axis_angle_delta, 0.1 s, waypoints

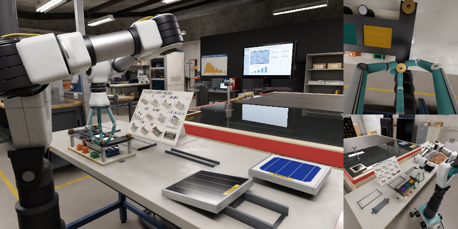R 221 168 99, 0 1 -100, 4 -100 -1, 19, tips 0 -15 198, 15 8 198, -14 6 198. Base. Camera 181 -804 374, 33 93 -18, 94 -34 -2

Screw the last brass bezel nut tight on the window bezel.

position: 0.1 -0.1 0.1; rotation: 0.00 0.00 -1.00 60.9; gripper: 0.4; thumb: 0.0 1.6 -0.6; index: -2.3 -0.9 -0.9; middle: 2.0 -0.8 -0.7
base: 0.0 0.0 0.0
